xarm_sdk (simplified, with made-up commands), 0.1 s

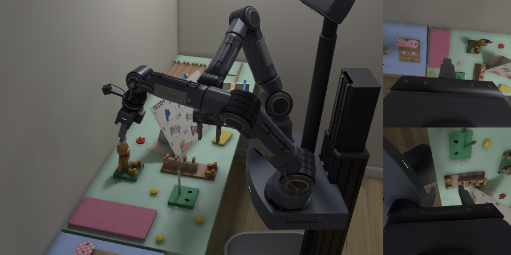R 327 -41 230, 0 0 -100, 96 -28 0, 56. L 616 102 353, 33 -9 -94, -26 -97 0, 0. Base. Camera 413 1288 1191, -1 -82 -57, -100 2 0
right.set_servo_cartesian([327.1, -41.4, 229.8, -180.0, 0.0, 73.6])
right.set_gripper_position(429)
left.set_servo_cartesian([615.7, 102.4, 352.6, 179.9, -20.1, -15.2])
left.set_gripper_position(0)
base.move(0.0, 0.0, 0.0)

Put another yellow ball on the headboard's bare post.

right.set_servo_cartesian([331.4, -19.4, 216.3, -179.9, 0.1, 73.7])
left.set_servo_cartesian([616.0, 102.6, 352.4, 179.8, -20.2, -15.1])
